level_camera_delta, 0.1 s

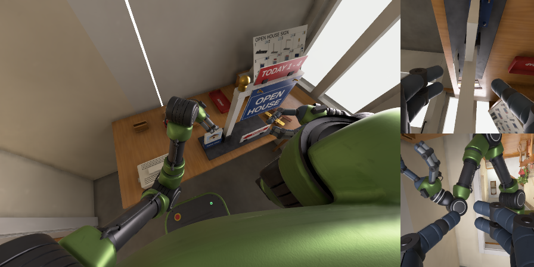R 231 344 243, -97 16 -16, 16 -1 -99, 16, tips 0 -17 145, 12 16 146, -12 16 146. L 45 476 357, 54 82 17, -37 5 93, 60, tips 0 39 146, 12 -38 147, -12 -38 147. Base. Camera 1420, 0 85 53, 100 0 0

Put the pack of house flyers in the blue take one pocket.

R500500500500500500499t500500500i500499500m500500500 L496484497500500500501t500500500i500499500m500499500 B500500500
